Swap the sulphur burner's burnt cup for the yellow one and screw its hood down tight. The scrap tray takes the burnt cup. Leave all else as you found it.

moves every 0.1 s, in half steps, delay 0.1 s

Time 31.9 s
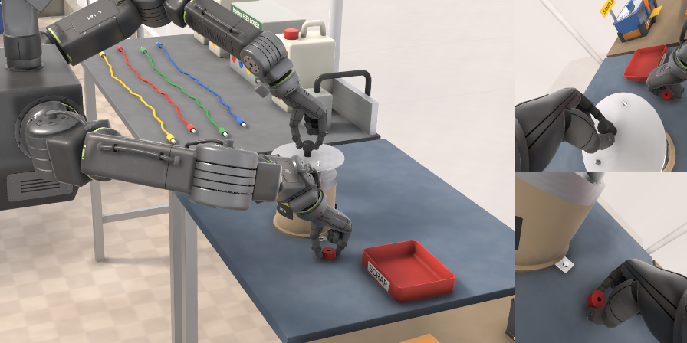C525 R539706611500600500592500538018t513517604i513559605m506537553r492536547l482535543e489633537 L528665646500600500401500513009t513476604i513446605m505463562r492466554l482467549e446604694

Rt500482500i500519500m500500505r500499506l500498505 Lt501486495m500500497l501500498
Rt500484500i500517500m500500505r500499505l500499502 Lt501484495i502515495m500500497r500500498l501500498
Rm500500505 Lr500500498
R498494500r500499503l501500503 Li502516495m500500497r500500498l500500498
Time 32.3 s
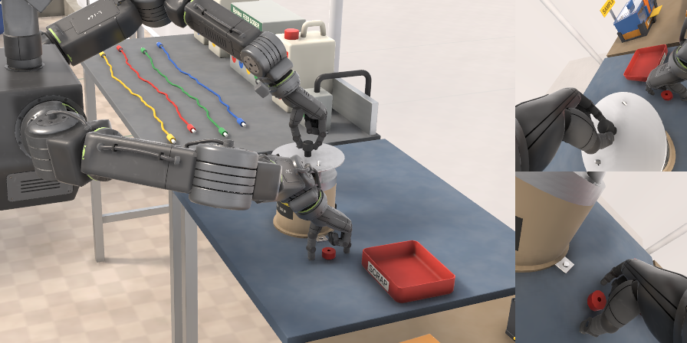C525 R539706611500600500592500538047t513498604i513580605m506537560r492534553l481533547e489633537 L528665646500600500401500513008t513475604i513447605m506463558r492466551l483467547e446604694

R496480500r500500502l501500501 L498494500r499500498l500500498
R496458500l500500501 L498486500
R498428502l500500501 L496472500m500500498r500500498l500499498
R496404504e490454493 L494456504
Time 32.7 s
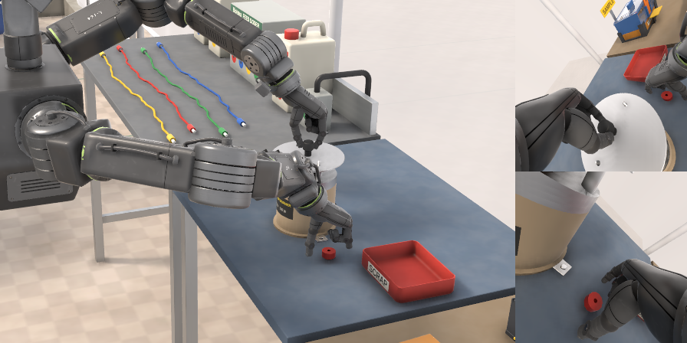C525 R539701611500600500592500538050t513497604i513581605m506537562r492534555l482533548e488631536 L528663646500600500401500513008t513475604i513447605m506463556r492466549l482467545e446604694

R493386516e492448499 L491442521
R488378529l500500501e497446512 L483438543m500499498r500499499l500499499
R480384555e506448530 L475454577
R475396577 L467474602
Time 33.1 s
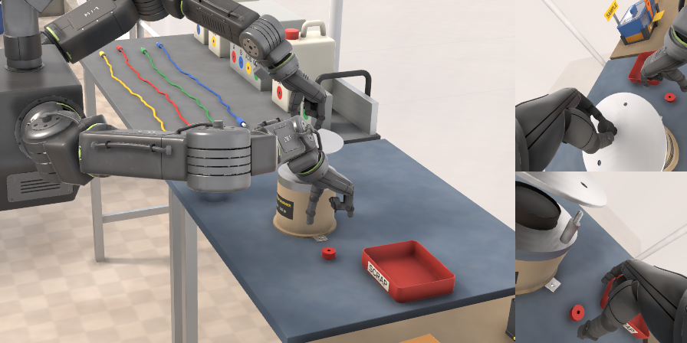C525 R538682615500600501592500538050t513497604i513581605m506537562r492534555l482533550e487623536 L527655652500600500401500513008t513475604i513447605m506462553r492465548l482466543e442600699

R470416596 L464492620
R467430610 L462500626r499499499l500499500e446508589
R464442616 L460502628e442512584
R464450616 L460502628e439514580
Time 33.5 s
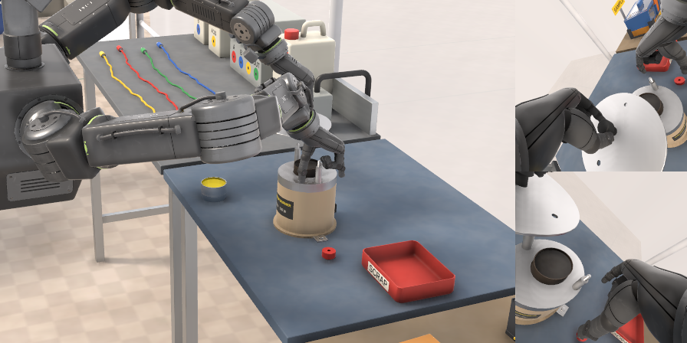C525 R533670631500600500592500538050t513497604i513581605m506537562r492534555l482533550e491615549 L521654671500600500401500513008t513475604i513447605m506462553r491464547l482465543e433601713

R467474602 L460502628e439520576
R473500580 L460502626e439524572
R481524551 L462502618e444526562
R490536525 L465502606e448526553
